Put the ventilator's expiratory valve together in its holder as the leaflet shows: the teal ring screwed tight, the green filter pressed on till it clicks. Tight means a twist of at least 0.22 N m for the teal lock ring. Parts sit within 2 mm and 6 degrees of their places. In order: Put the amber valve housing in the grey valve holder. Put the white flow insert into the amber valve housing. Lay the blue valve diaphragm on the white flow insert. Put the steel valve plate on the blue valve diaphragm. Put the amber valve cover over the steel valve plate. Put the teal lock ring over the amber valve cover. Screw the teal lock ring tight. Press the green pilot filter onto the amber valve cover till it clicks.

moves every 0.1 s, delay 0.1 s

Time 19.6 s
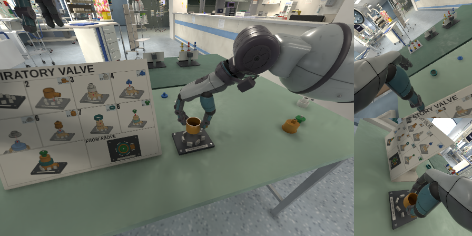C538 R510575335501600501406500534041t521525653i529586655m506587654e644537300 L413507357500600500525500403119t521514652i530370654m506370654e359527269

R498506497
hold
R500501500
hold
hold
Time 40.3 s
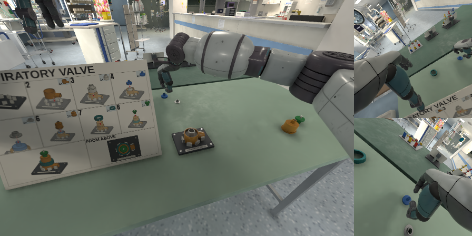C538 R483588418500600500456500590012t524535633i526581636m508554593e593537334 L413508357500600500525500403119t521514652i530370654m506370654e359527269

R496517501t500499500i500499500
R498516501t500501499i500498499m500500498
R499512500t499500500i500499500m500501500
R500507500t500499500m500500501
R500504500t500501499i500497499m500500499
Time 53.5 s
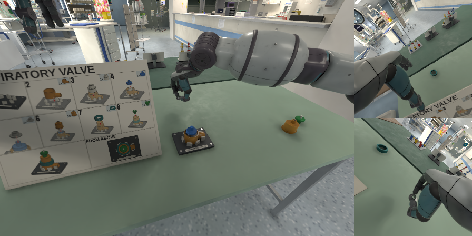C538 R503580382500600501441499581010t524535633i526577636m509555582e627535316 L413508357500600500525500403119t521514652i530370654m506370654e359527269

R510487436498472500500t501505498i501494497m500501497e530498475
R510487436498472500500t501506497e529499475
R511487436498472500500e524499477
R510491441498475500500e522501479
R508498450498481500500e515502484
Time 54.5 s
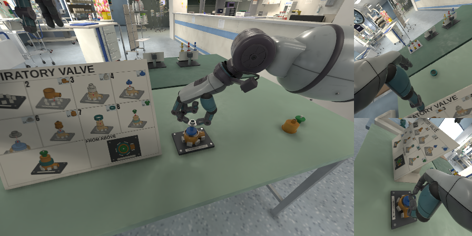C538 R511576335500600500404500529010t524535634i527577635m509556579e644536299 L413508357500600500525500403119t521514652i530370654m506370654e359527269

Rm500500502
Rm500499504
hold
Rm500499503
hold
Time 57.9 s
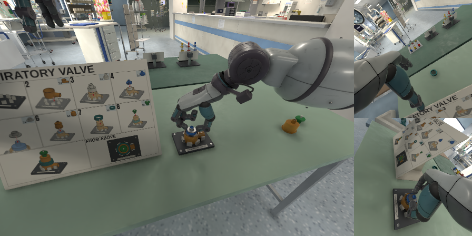C538 R510582335500600500404500529016t524531634i526582635m509554583e644538299 L413508357500600500525500403119t521514652i530370654m506370654e359527269

Rt500498500m500500507
Rm500500505
hold
R500497500
R500491500
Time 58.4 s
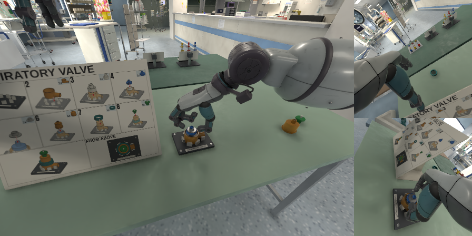C538 R510582335500600500404500529023t524527634i525589636m509554592e644538299 L413508357500600500525500403119t521514652i530370654m506370654e359527269

R500487500
R500486500
R500484500
R500480501e499490501
R500480501
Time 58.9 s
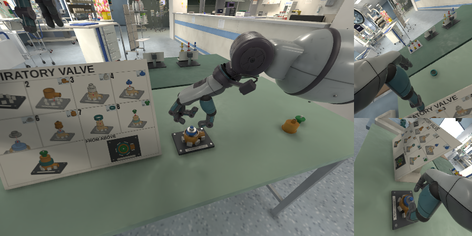C538 R510575335500600500404500529023t524527634i525589636m509554592e644535300 L413508357500600500525500403119t521514652i530370654m506370654e359527269

R499485500
R500492500
hold
hold
R500500500
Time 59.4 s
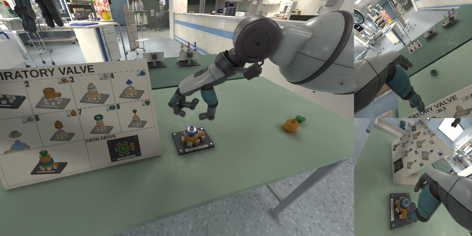C538 R510569335500600500404500529023t524527634i525589636m509554592e643533300 L413507357500600500525500403119t521514652i530370654m506370654e359527269

hold
Rt500500501i500501502m500500501
Rt501494509i500510511m499502514
Rt501480518i501525518m498515539
Rt500469518i504535515m499550557
Rt498467510i507528507m501566548
Ri507514501m502555523
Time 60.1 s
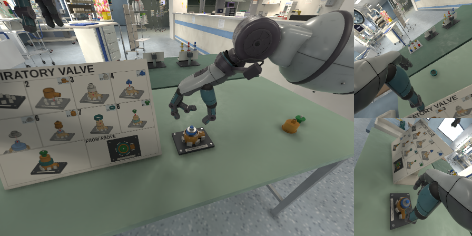C538 R510569335500600500404500529077t525503653i527621654m507581643e643533300 L413507357500600500525500403119t521514652i530370654m506370654e359527269

Rt498490498i505505499m502534503
Rt498495499m501515499
hold
hold
Rm500501500
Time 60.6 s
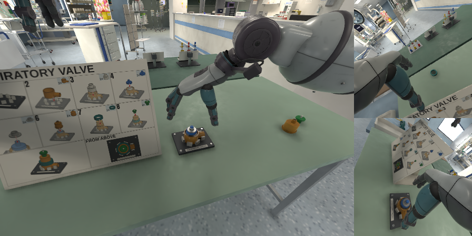C538 R510569335500600500404500529119t521486652i533630653m509630655e643533300 L413507357500600500525500403119t521514652i530370654m506370654e359527269

Rt500505501i500496501m500499500
R505498501500502500500t500509501i500492501m500496499
R513496502500504500500t500511501i500489501m500492500
R525496503500508500500t500511500i500489500m500490500
R536497504500512500500t500511500i501490500m500489500
R549498506500516500500t500511500i501490500m500489500
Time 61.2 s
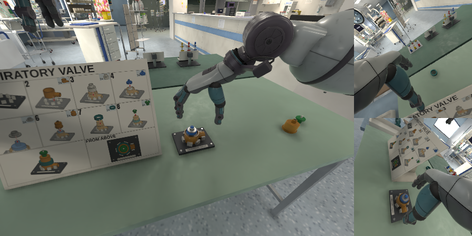C538 R520568337500600500408500539095t522501653i533615655m509619654e650534292 L413507357500600500525500403119t521514652i530370654m506370654e359527269

R558499507500518500500t500511500i500490500m500489500
R563499508500520500500t500511500i500489500m500489500
R564499508500520500500t500511500i500489500m500489500
R563499508500520499500t500504500i500495500m500489500
R563500508500520499500t500503500i500495500m500495500
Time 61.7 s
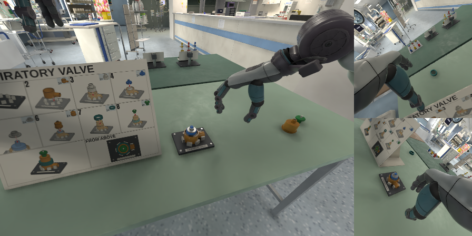C538 R551567341499600500427500569064t522516653i534600655m509602654e665537264 L413507357500600500525500403119t521514652i530370654m506370654e359527269

R563500509500521499500t500502500m500495500
R563500509500521499500m500500499e513506454 Le501500500
R563499508500520499500t500499500m500499500e511507458
R563499508500520499500t500499500e508507462
R563500509500520499500t500503500i500498500m500498500e506504465
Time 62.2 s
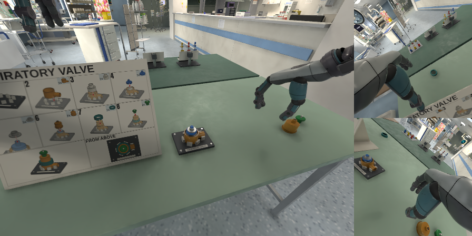C538 R584567345499600500457500590060t522517653i534597655m509599654e672540240 L413507357500600500525500403119t521514652i530370654m506370654e359527269

R562502509500520499500t500501500i499500500m500500501e505505468
R554505507500516499500t500502500i500499500m500499500
R542510506501511499500i500501500
R526512504501506499500
R514513502
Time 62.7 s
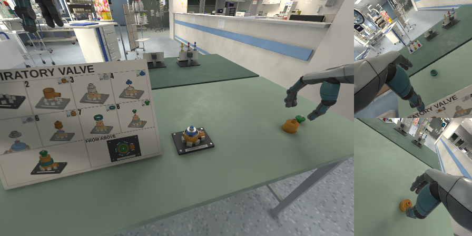C538 R609570348499600500481500598058t522519653i534597655m509598654e673541227 L413507357500600500525500403119t521514652i530370654m506370654e359527269

R504509501
R501505501
R500502500
hold
hold
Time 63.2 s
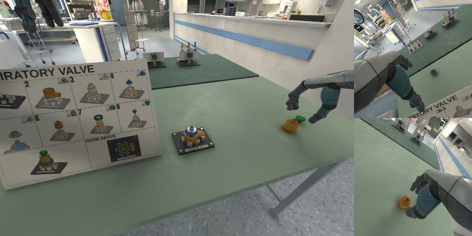C538 R611573348500600500481500598058t522519653i534597655m509598654e673541226 L413507357500600500525500403119t521514652i530370654m506370654e359527269

hold
R497505501
R494510502
R494516502
R496518501e500502500
R498520500e500502498
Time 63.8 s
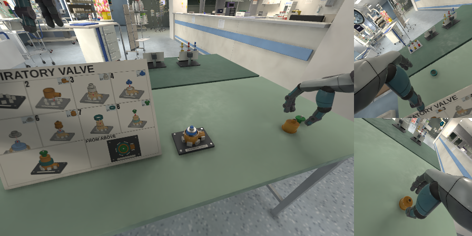C538 R609578349500600500481500598058t522519653i534597655m509598654e673541226 L413507357500600500525500403119t521514652i530370654m506370654e359527269

R499520500500500500500e500503499
R500518500e500502499
R500513501e500501499
R500509499e500499498
R500504500
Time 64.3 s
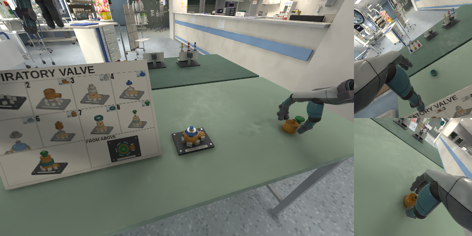C538 R608587349500600500481500598058t522519653i534597655m509598654e673542226 L413508357500600500525500403119t521514652i530370654m506370654e359527269

hold
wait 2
Rt500503500i500496500m500497500
Rt500505500i500495500m500495500
Ri500495500
Rt499504500i500495500m500495500
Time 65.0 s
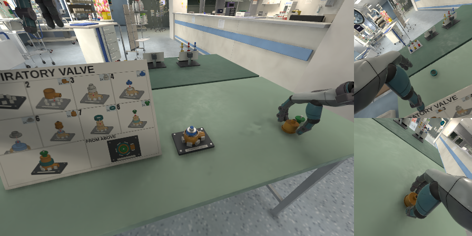C538 R608587349500600500481500598051t522522653i534593655m509594654e673542226 L413508357500600500525500403119t521514652i530370654m506370654e359527269

Rt499503500i500495500m500495500
Rt500503500i500495500m500495500
Rt500504500i500495500m500495500
Rt500504500i500495500m500495500
Rt500504500i500495500m500495500
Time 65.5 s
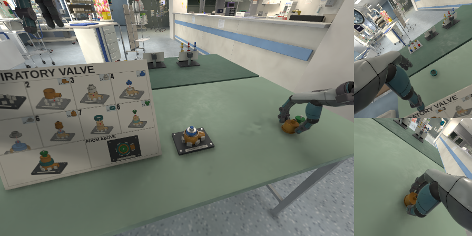C538 R608587349500600500481500598039t521527653i534586655m509587654e673542226 L413508357500600500525500403119t521514652i530370654m506370654e359527269

Rt500501500i500499500m501500500
Rt500505499i500498499m500499499
Rt501510498i499497499m500497499
Rt501512497i499495498m499495498
Rt501511498
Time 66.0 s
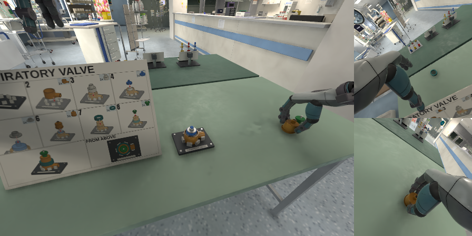C538 R608587349500600500481500598037t522528653i534585655m509586654e673542226 L413508357500600500525500403119t521514652i530370654m506370654e359527269

R500499500t501511498i499493499m500494498
R500496500
R500493500
R498490499
R491484498500499500500
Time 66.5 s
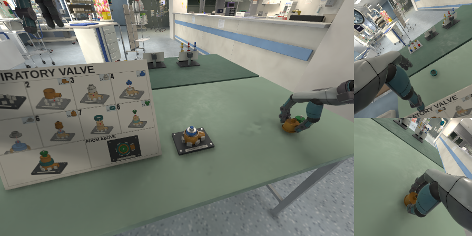C538 R608585349500600500481500598036t522528653i533584655m509585654e673542226 L413508357500600500525500403119t521514652i530370654m506370654e359527269

R479476497500496500500
R464474495500490500500
R449479493500484500500e497499528
R439485491500479500500e496500534
R435488491499477500500e494498540
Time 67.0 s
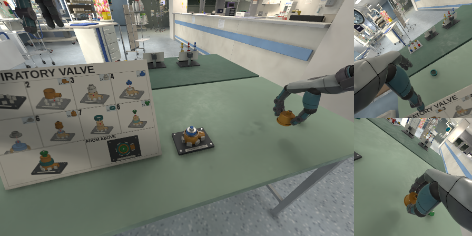C538 R588574346500600501461499592036t522528653i533584655m509585654e673541237 L413508357500600500525500403119t521514652i530370654m506370654e359527269

R435489491499477500500
R434491490499478501500
R434490490500478501500
R435490490500478501500
R435489490499477501500
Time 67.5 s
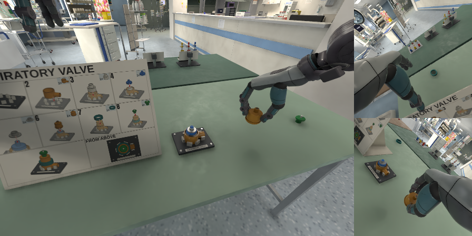C538 R557569341501600501431500572036t522528653i533584655m509585654e666538262 L413507357500600500525500403119t521514652i530370654m506370654e359527269

R434490490499477501500e474490557 Le500499500
R434490491499477501500e470487558
R435490490500478500500
R440494491500481501500
R450500492500486501500
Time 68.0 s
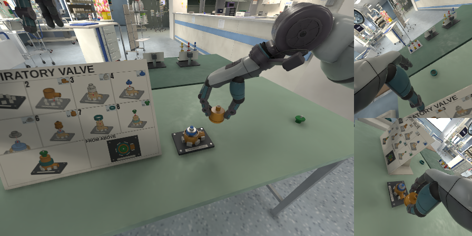C538 R521563336501600500407501536036t522528653i533584655m509585654e650532292 L413508357500600500525500403119t521514652i530370654m506370654e359527269

R465505495500492501500
R481508497500497501500
R492508498e496498504
R498505499e499498500
R500502500
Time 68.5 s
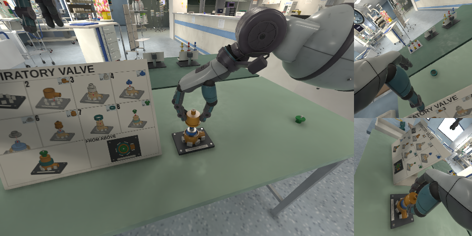C538 R510567334500600500404500529036t522528653i533584655m509585654e644532300 L413508357500600500525500403119t521514652i530370654m506370654e359527269

hold
hold
hold
R500502500
R500504500
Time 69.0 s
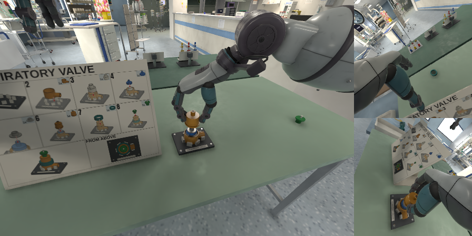C538 R510567334500600500404500529036t522528653i533584655m509585654e644532300 L413508357500600500525500403119t521514652i530370654m506370654e359527269

R500508500t500511498i500494498m500495499
R500511500
R500513500
R500512500
R500512500
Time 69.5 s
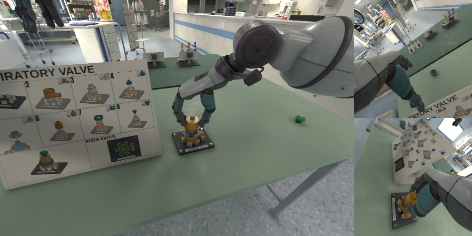C538 R510573334500600500404500529036t521529653i534584654m509586654e644535299 L413508357500600500525500403119t521514652i530370654m506370654e359527269

R500512500
R500509500
R500505500
R500504500
R500504500
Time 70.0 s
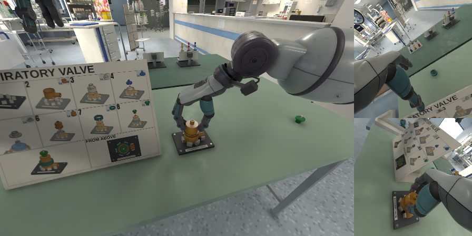C538 R510577334500600500404500529036t521529653i534584654m509586654e645536299 L413508357500600500525500403119t521514652i530370654m506370654e359527269

R501503500
R500502500
R500502500
hold
hold
Rt500506499i499497499m500497499
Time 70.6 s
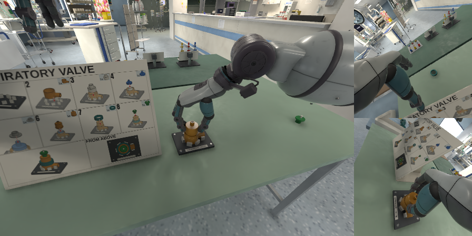C538 R510578334500600500404500529038t522527653i534585654m509586654e645537299 L413508357500600500525500403119t521514652i530370654m506370654e359527269

Rt501500500i500499500m500499500
Rt500499500i500501500m500501500
Rm500501500
Rt500499500i500501500m500502500
Ri500502500
Rt500495500i500506500m500506500
Rt500492500i500511500m500509500
Rt500489500i500512500m500511500
Rt500489500i500512500m500511500
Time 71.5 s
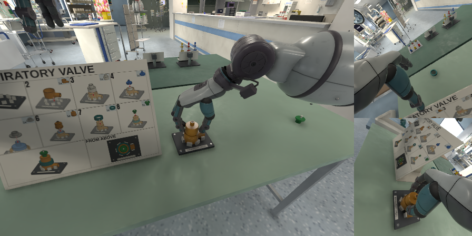C538 R510578334500600500404500529052t521521653i534594654m509594654e645537299 L413508357500600500525500403119t521514652i530370654m506370654e359527269

Rt500492500i499508500m500509500
hold
hold
Ri500501500
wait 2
R500496500
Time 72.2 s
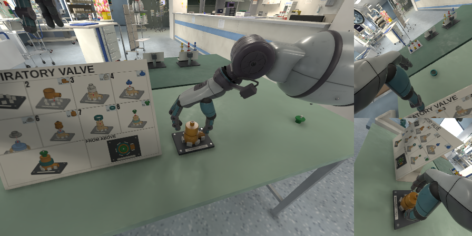C538 R510578334500600500404500529072t521511653i533604654m509604654e645537299 L413508357500600500525500403119t521514652i530370654m506370654e359527269

R500488500
R500482500
R500481500e498489501
R500481500e498489501
R500480500
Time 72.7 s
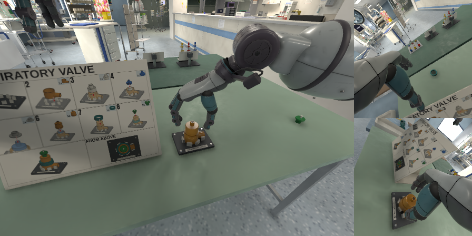C538 R511570334500600500404500529072t521511653i533604654m509604654e644533299 L413508357500600500525500403119t521514652i530370654m506370654e359527269

R500482501
R500483503
R500486513
R499492527500502500500
R494497542500501500500
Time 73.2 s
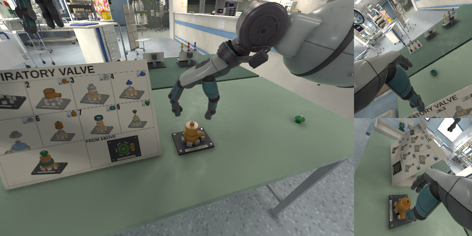C538 R511562338500600500404500529072t521511653i533604654m509604654e642531302 L413508357500600500525500403119t521514652i530370654m506370654e359527269

R486501552500497500500e475500525
R476504555500493499500e466498532
R468506552500491499500e458500536
R460507547501489500500e452502537
R456508543501488500500e448503536
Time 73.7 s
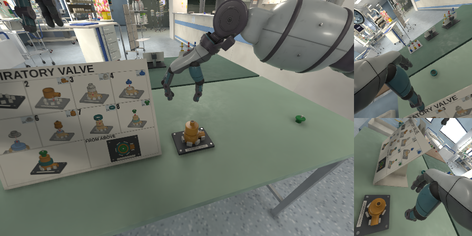C538 R500563364500600499402501520072t521511653i533604654m509604654e624531318 L413507357500600500525500403119t521514652i530370654m506370654e359527269

R452508538501488500500e443504535
R449510534501488500500e441506532
R446510532502490500500e440505528
R445510529502491500500e439504524
R444510526501493500500e438503520
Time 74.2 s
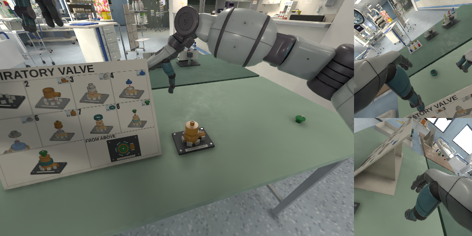C538 R474567383500600499400500500072t521511653i533604654m509604654e593534334 L413507357500600500525500403119t521514652i530370654m506370654e359527269

R444511524501496500500e439503516
R443511522e440502512
R442512521e438502509
R441511519502503501500e439501506
R441511518502506501500e439500503
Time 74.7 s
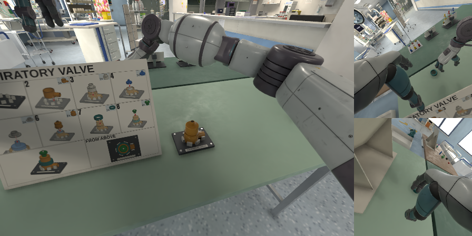C538 R445573395501600499400500495072t521511653i533604654m509604654e560535340 L413507357500600500525500403119t521514652i530370654m506370654e359527269

R446510516502508500500e446499499
R456510512502508500500e458500497
R470511508502507501500
R484511504
R495510502
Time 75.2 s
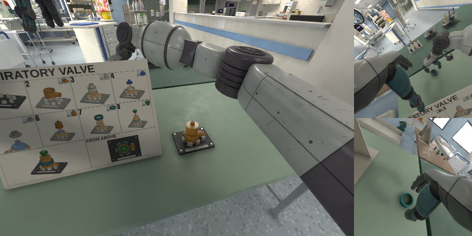C538 R423579402500600499400500507072t521511653i533604654m509605654e540536340 L413508357500600500525500403119t521514652i530370654m506370654e359527269

R499506501
hold
hold
hold
hold
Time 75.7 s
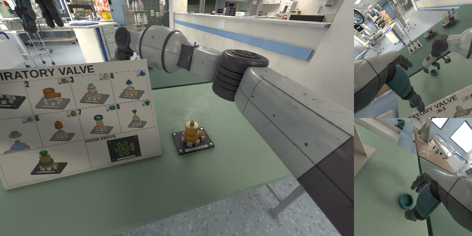C538 R422581402500600500400500507072t521511653i533604654m509605654e540537340 L413508357500600500525500403119t521514652i530370654m506370654e359527269

R500501500
hold
hold
R498505498
R497510496
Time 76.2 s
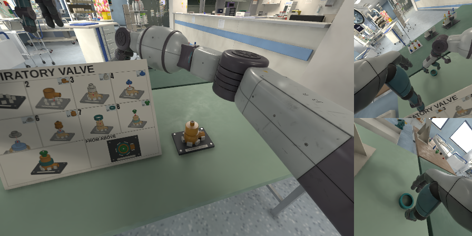C538 R421583402500600500400500507072t521511653i533604654m509605654e540538340 L413508357500600500525500403119t521514652i530370654m506370654e359527269

R497516496
R498517497
R499517498
R500513500e501503500
R500508501
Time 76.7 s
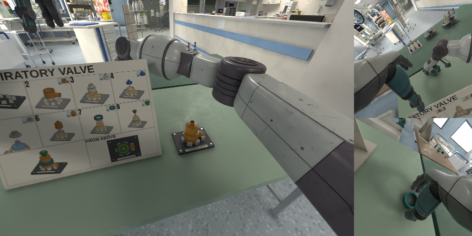C538 R420590401500600500400500507072t521511653i533604654m509605654e540542340 L413508357500600500525500403119t521514652i530370654m506370654e359527269

R500503500
hold
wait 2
Rt500505500i500496500m500497500
Rt500506500i500495500m500495500
Ri500495500m500495500
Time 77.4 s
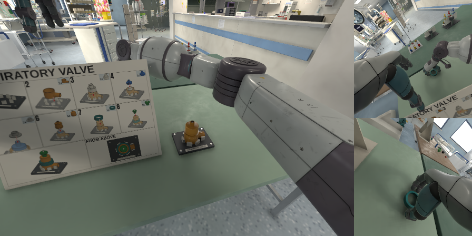C538 R420591401500600500400500507066t521515653i533601654m509602654e540542340 L413508357500600500525500403119t521514652i530370654m506370654e359527269

Rt500505500i500495500m500495500
Rt500504500i500495500m500495500
Rt500504500i500495500m500495500
Rt500504500i500495500m500495500
Ri500495500m500495500
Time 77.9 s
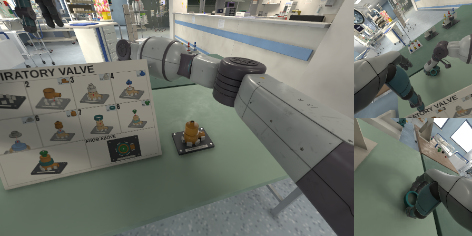C538 R421591401500600500400500507054t521520653i534594654m509595654e540542340 L413508357500600500525500403119t521514652i530370654m506370654e359527269

Rt500499500i500501500m500495500
Rt500504500i500499500m500499500
Rt501511499i500496500m500497499
Rt501519498i499492499m500494498
R500499500t501518497m500492497
R500497500t501519497i499490498m499490497
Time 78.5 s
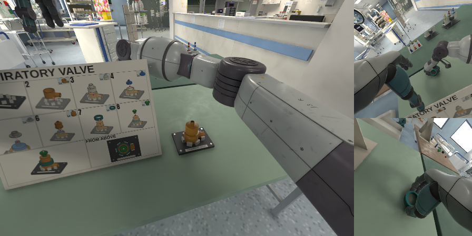C538 R420591401500600500400500507051t522522653i534593655m509593654e540542340 L413508357500600500525500403119t521514652i530370654m506370654e359527269

R500493500
R500489500
R505483498500499499500
R513476494500497499500
R528475488500493500500
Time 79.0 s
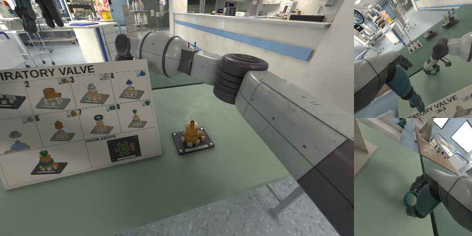C538 R423584400500600500400500505050t522522653i534593654m508593654e542538340 L413508357500600500525500403119t521514652i530370654m506370654e359527269

R546481481499489500500e549496502
R558489477499486500500e557500501
R562492476499486500500e560503498
R562493476498487500500e558504495
R561493476498488500500e556504492
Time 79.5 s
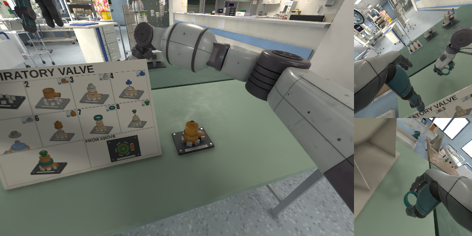C538 R453576387499600501402500481050t522522653i534593654m508593654e571538340 L413507357500600500525500403119t521514652i530370654m506370654e359527269

R561493476498490499500e555503489
R561494475498491499500e553503487
R561494474498492499500e553503484
R561494474498493500500e553502481
R560495472499495499500e554502477
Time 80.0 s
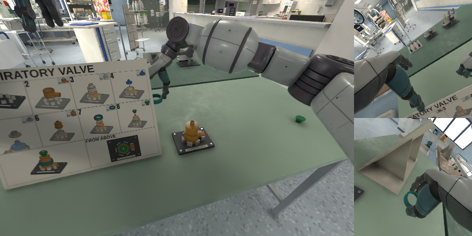C538 R482573375499600501405500468050t522522653i534593654m508593654e600539331 L413507357500600500525500403119t521514652i530370654m506370654e359527269

R559494469499496499500e552502475
R554492463498496499500e551500472
R549491457498496500500e547499471
R538488450498494500500e541497472
R526487443498491499500t500518497m501491498e530497478
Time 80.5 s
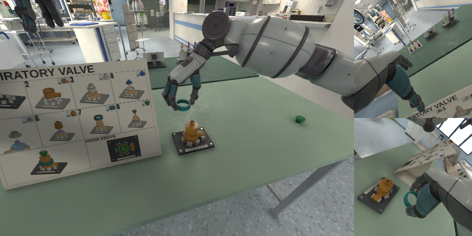C538 R508569354499600501408500461050t522522653i534592654m508593654e626539316 L413508357500600500525500403119t521514652i530370654m506370654e359527269

R514489445499490499500e519497485
R504495455499490499500e510499492
R500502470498493500500e503502497
R499509485498496500500e501503499
R500511496
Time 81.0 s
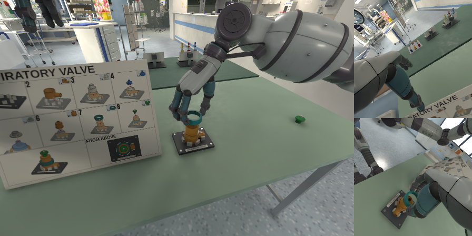C538 R511567335500600501414500449050t521522653i534592654m510593654e632539312 L413508357500600500525500403119t521514652i530370654m506370654e359527269

R500507500
R500503500
hold
hold
hold
R499502499
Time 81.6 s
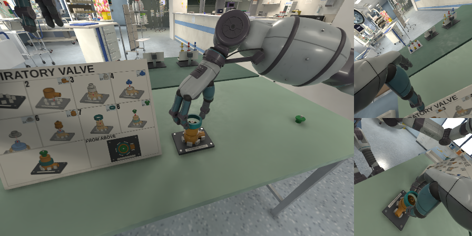C538 R511569334500600500414500449050t521522653i534592654m510593654e632540312 L413507357500600500525500403119t521514652i530370654m506370654e359527269

R498504499
R499507499
R500509500
R500510500
R500509500
